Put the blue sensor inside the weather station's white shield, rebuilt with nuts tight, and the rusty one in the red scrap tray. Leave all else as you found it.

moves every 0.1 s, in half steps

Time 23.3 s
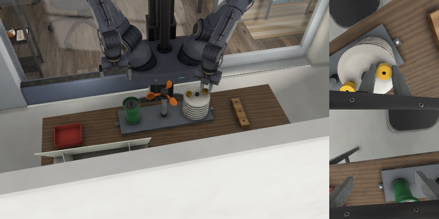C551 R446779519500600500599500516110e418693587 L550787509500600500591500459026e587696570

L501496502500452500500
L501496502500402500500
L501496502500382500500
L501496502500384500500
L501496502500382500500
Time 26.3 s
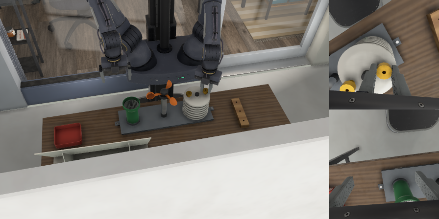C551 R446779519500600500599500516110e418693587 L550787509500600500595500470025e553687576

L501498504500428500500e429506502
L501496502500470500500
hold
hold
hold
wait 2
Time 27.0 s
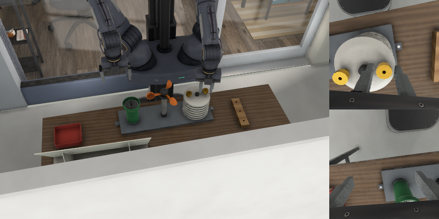C551 R446779519500600500599500516110e418693587 L549787509500600500600500492036e543688577

L501498504500548500500e496502499
L501498504500598500500
L501498502500616500500
L503498501500618500500
L501496502500618500500
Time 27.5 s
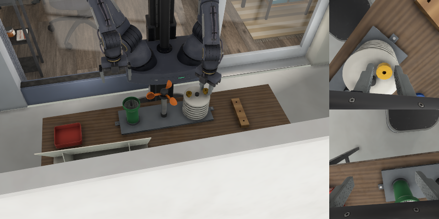C551 R446779519500600500599500516110e418693587 L550787509500600500573500432036e550687576

L501496502498618501500
L501498502498616501500
L501498502500618500500
L501496502500618500500
L501496502500616500500
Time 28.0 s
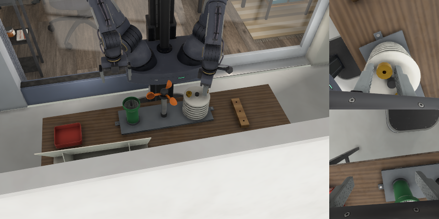C551 R446779519500600500599500516110e418693587 L550787509500600500462500408036e561687576

L501498504499618498500
L501498502500614500500
L501498502500614500500
L501496502500618500500
L501496504500616500500
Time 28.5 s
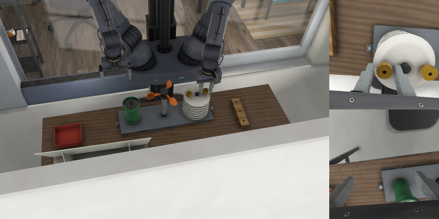C551 R446779519500600500599500516110e418693587 L550787509500600500400500493036e568689575

L501498502498618501500
L501498502498616501500
L501498502499616498500
L501498502499616498500
L499498503500616500500
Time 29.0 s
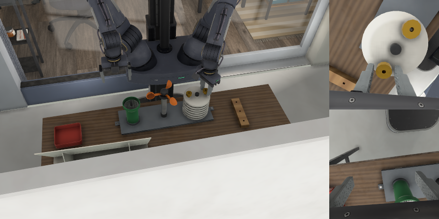C551 R446779519500600500599500516110e418693587 L550787509500600500440500580036e574690574

L501496502500616500500
L501496502500616500500
L501498502500618500500
L501498502498616501500
L501498502498618501500
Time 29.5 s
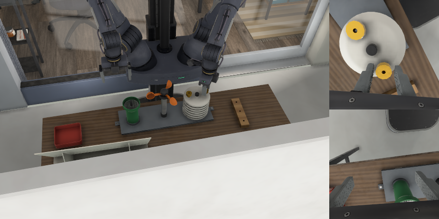C551 R446779519500600500599500516110e418693587 L550787509500600500553500585036e579692573

L501498504500618500500e509504497
L501498502499618498500
L499496503500616500500
L499498503500616500500
L501498502498606501480
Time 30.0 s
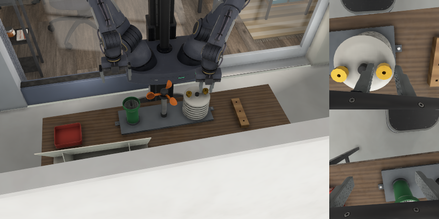C551 R446779519500600500599500516110e418693587 L550787509500600500600500491036e583693571

L501498502500570500500e525512493
L501496502500534500500e527514493
hold
hold
hold
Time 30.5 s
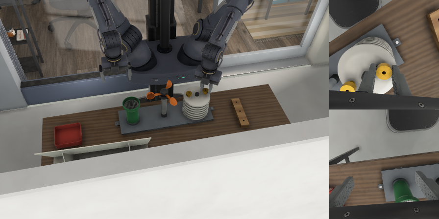C551 R446779519500600500599500516110e418693587 L550787509500600500591500459027e587696570

hold
hold
L501496502500452500500
L501496502500402500500
L501496502500384500500
L501496502500382500500
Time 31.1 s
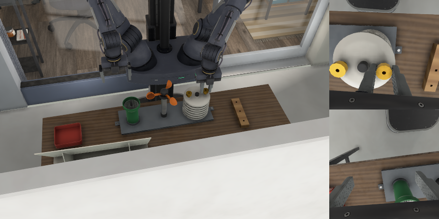C551 R446779519500600500599500516110e418693587 L549787509500600500597500526027e584694571

L501496502500382500500
L501496502500382500500
L503496503500382500500
L503496503500382500500
L503496503500382500500
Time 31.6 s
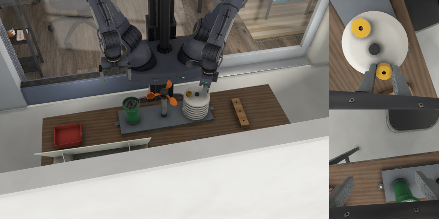C551 R446779519500600500599500516110e418693587 L549787509500600500532500595027e580692572

L503496503500382500500
L503496503500382500500
L504496505500384500500
L504496505500380500500
L504496505500382500500
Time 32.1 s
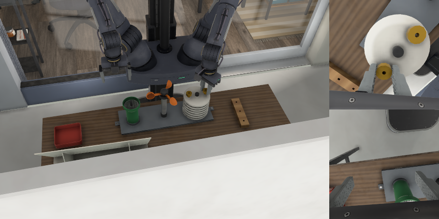C551 R446779519500600500599500516110e418693587 L549787509500600500422500563027e575691573

L502496506500384500500
L502496506501384502500
L502496506501382502500
L502496506503384501500
L500496506503382501500
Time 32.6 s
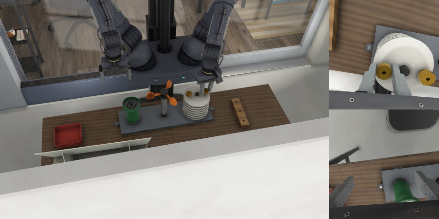C551 R446779519500600500599500516110e418693588 L550787509501600500408500460027e571689574

L500496506501382502500
L500496506501382502500
L500496506501384502500
L499496504501382502500e470494504
L499496504501384502500
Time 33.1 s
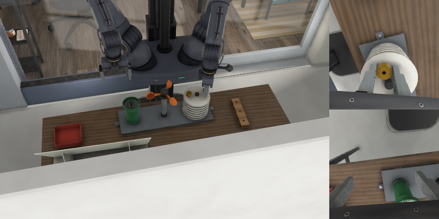C551 R446779519500600500599500516110e418693588 L550787509501600500494500400027e564688575

L499496504501384502500
L499496504501382502500
L499496503501382502500
L499496503500382500500
L501496502500382500500e453500504
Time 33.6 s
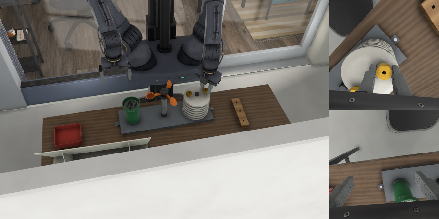C551 R446779519500600500599500516110e418693587 L550787510500600500586500449027e556687576

L501494502500390500500e424502506
L501492502500426500500e430504506
L501490502500470500500e461504503
L503494501500492500500
hold
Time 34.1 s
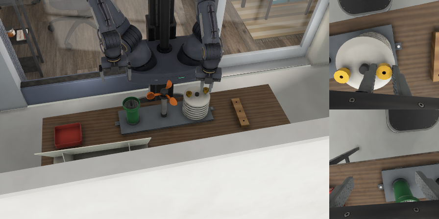C551 R446779519500600500599500516110e418693587 L550786509500600500600500492027e543688577

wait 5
L503496501
hold
hold
L503478501500508500500e497498510
L506464498500522500500e498496511
L518472485497550499500e513498495
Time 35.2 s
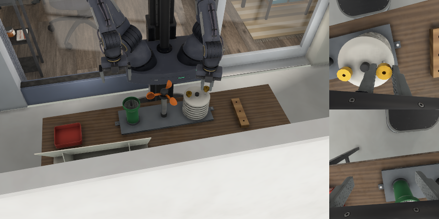C551 R446779519500600500599500516110e418693587 L550782509500600500599500485027e543687578

L531494472499576498500
L540512463500596500500
L543524459500608500500
L544534461498614501500
L540536463498612501500
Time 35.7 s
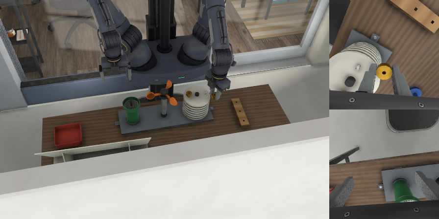C551 R446779519500600500599500516110e418692587 L559785500500600501559500419027e554690568

L540540463498614501500
L539542465499614498500
L536544468499614498500
L533546467498612501500
L530550470498612501500
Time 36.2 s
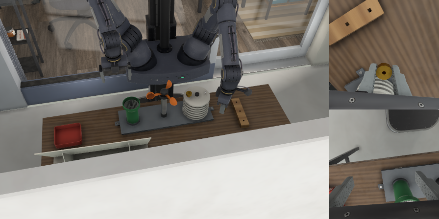C551 R446779519500600500599500516110e418692587 L570799489500600500448500415027e565697555

L527552476499612498500
L523554481499610498500
L514552486500598500500
L508542493500578500500
L504530499498550501500
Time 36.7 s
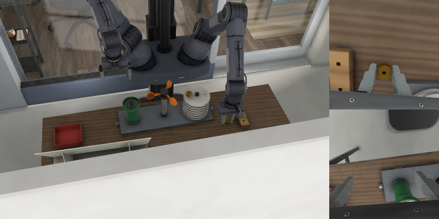C551 R446779519500600500599500516110e418693587 L575814484500600500401500490027e575706546

L501524502498526501500
L501520502500508500517
L501510502
L501502502
hold
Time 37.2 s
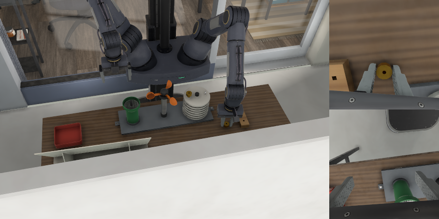C551 R446779519500600500599500516110e418693587 L575819484500600500400500501036e576708544

hold
hold
hold
hold
L501478502500504500500
L498460501500514500494
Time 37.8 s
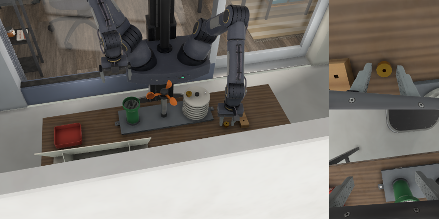C551 R446779519500600500599500516110e418692587 L575816484500600500400500504044e576708544

L491456499500542500500
L483462500500574500500
L476464498500596500500
L469466496497606499500
L465466497497610499500
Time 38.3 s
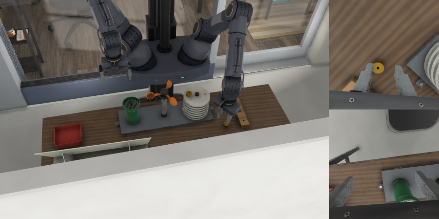C551 R446779519500600500599500516110e418692587 L569806483500600499433501574038e580705549

L462466501500612500500
L460466501500612500500
L461468503500614500500
L462468507500612500500
L463468509500610500500
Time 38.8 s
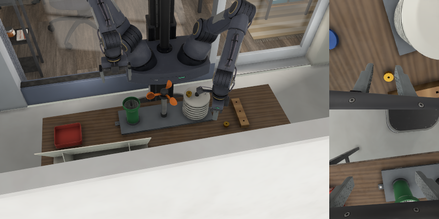C551 R446779519500600500599500516110e418692587 L559798483500600500531500595038e583706550

L462470511500610500500
L460470512500614500500
L463470515500612500500
L464470517498614501500
L464470519498612501500
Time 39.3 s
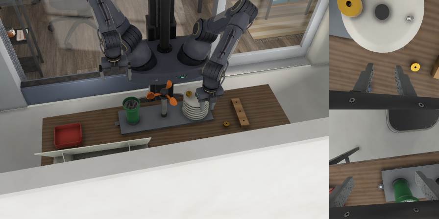C551 R446779519500600500599500516110e418692587 L548790487500600500598500519038e586706551

L467472520500608500500
L474478518500584500500
L482484515500560500500
L486486514500550500500
L484488514500544500500e514516493
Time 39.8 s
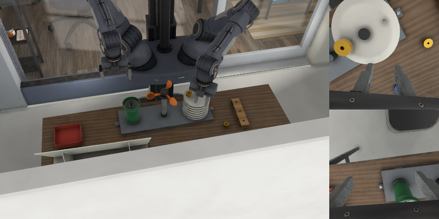C551 R446779519500600500599500516110e418692587 L542786490500600500589500454038e587707551

L474480524500534500500e517516494
L466470537500522500500e506500504
L457466551500512500500
L455472560
L466486554
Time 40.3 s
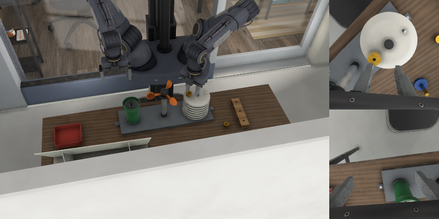C551 R446779519500600500599500516110e418693588 L532779502500600500581500441038e588705554

L480500539
L490504520
hold
hold
hold
L503514501
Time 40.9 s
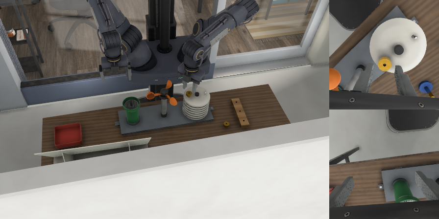C551 R446779519500600500599500516110e418693587 L530780505500600500581500441038e588704556

L503528501
L501532502
L501528502500500500478
L501516502
L501504502
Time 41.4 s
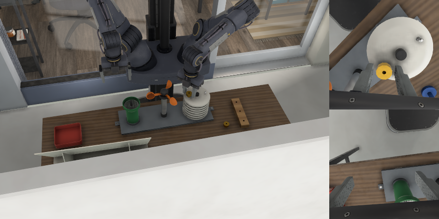C551 R446779519500600500599500516110e418693587 L530788505500600500581500441038e588706553

L501498502
hold
hold
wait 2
L501498502500450500500
L501498502500402500500
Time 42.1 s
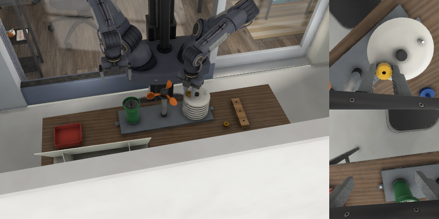C551 R446779519500600500599500516110e418693587 L530788505500600500588500453027e587705553

L501496502500382500500
L501496502500382500500
L501496502500382500500
L501496502500384500500
L503496501500382500500
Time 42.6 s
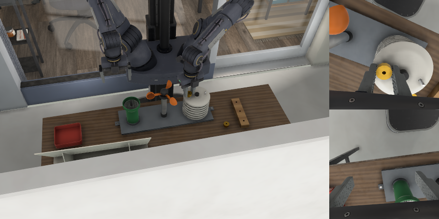C551 R446779519500600500599500516110e418693587 L530788505500600500582500557027e581700558

L503496501500384500500
L503496501500380500500
L503496501500382500500
L503496503500384500500
L503496503501382502500
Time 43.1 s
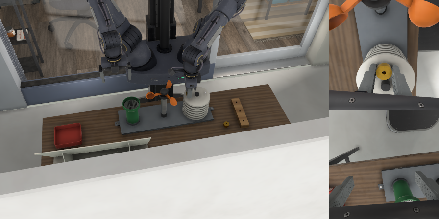C551 R446779519500600500599500516110e418693587 L530788505500600500486500599027e574696561

L503496503501382502500
L503496503500382500500
L503496503502382499500
L501496504503382501500
L501496504503382501500
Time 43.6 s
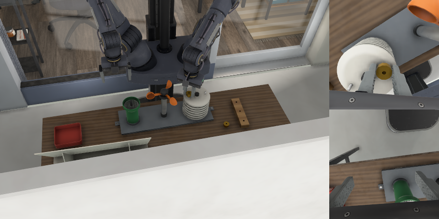C551 R446779519500600500599500516110e418693587 L530788505500600499405500532027e568693564

L501496504501384502500
L501496504501382502500
L501496504501382502500
L501496504501384502500
L499496504501384502500
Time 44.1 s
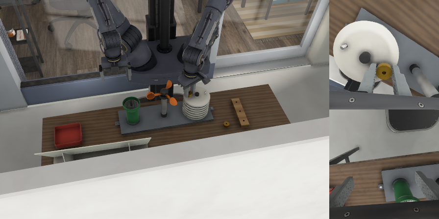C551 R446779519500600500599500516110e418693587 L530788505501600500428500431027e561691567

L499496504501382502500
L499496504501382502500
L499496503501382502500
L499496503501384502500
L499496503501384502500
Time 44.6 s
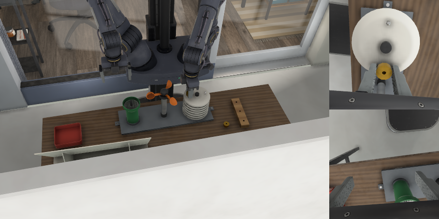C551 R446779519500600500599500516110e418693587 L530788505500600500530500405027e553690569

L501496502501384502500
L501498502500382500500
L501498502500390500510e435502514
L500496500501426502509e437504514
L500496500500468500500
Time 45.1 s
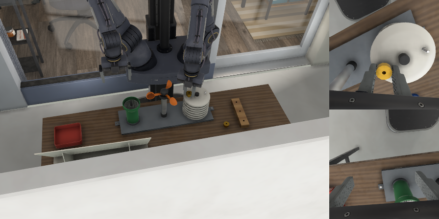C551 R446779519500600500599500516110e418692587 L530788505500600500595500470032e540690573

L503498501500492500500
hold
hold
hold
hold
hold
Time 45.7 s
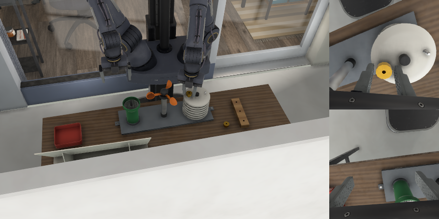C551 R446779519500600500599500516110e418693587 L530788505500600500596500473036e539690573

L501496502500548500500e494502500
L501498502499598498500
L501498502499618498500
L503496503500616500500
L503496503500616500500
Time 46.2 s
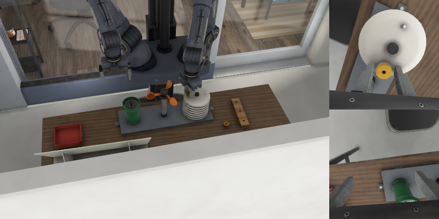C551 R446779519500600500599500516110e418693587 L530788505500600500539500408036e545689572

L501498502498618501500
L501498502498618501500
L501496504500616500500
L501496504500618500500
L501498502500618500500
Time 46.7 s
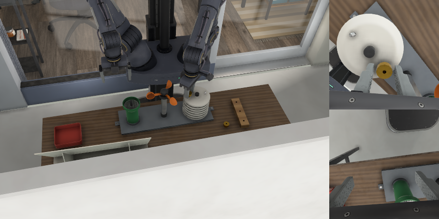C551 R446779519500600500599500516110e418693587 L530788505500600500435500424036e555690569

L501498502499616498500
L501498502497616499500
L501496502498616501500
L501496502500616500500
L501498502500618500500
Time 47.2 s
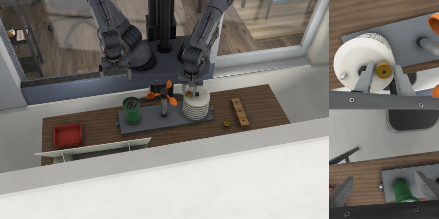C551 R446779519500600500599500516110e418693587 L530788505500600500403500523036e563691566

L501498502500616500500
L503498503499618498500
L501498502499616498500
L501498502500618500500
L501498502500618500500
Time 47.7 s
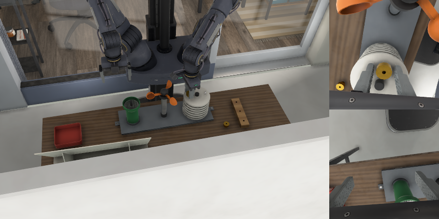C551 R446779519500600500599500516110e418693587 L530788505500600500466500594036e570693563

L501496504498616501500
L501496502498616501500
L501498502500614500500
L501498502500618500500
L501498502498618501500
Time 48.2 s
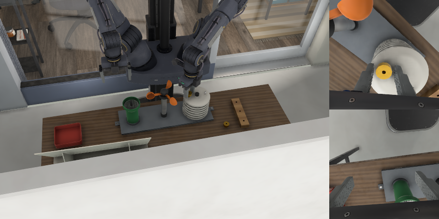C551 R446779519500600500599500516110e418693587 L530788505500600500576500565036e576697560

L501498502498618501500
L501498504499618498500
L501496502499618498500
L501496502498616501500
L501498502500610500480
